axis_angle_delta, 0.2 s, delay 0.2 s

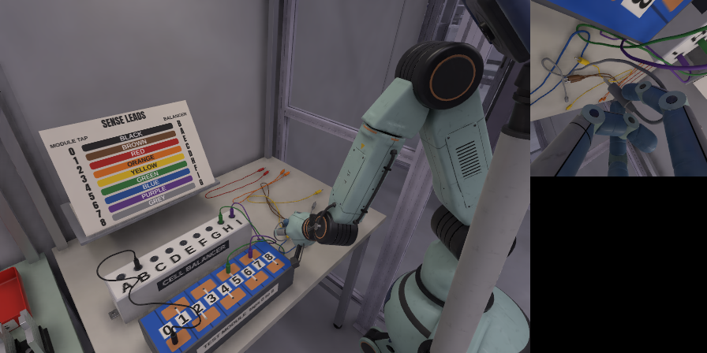R 361 172 146, 72 -21 -66, 69 19 70, 20, tips 0 28 101, 12 6 146, -11 5 144. Base. Camera -48 664 742, 60 -59 -54, -68 -73 3

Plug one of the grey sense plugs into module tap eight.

position: -5.0 7.1 -0.8; rotation: 0.83 -0.21 -0.52 19.0; gripper: 0.5; thumb: 0.0 0.0 0.0; index: -0.9 0.0 -0.4; middle: 0.9 -0.1 -0.5
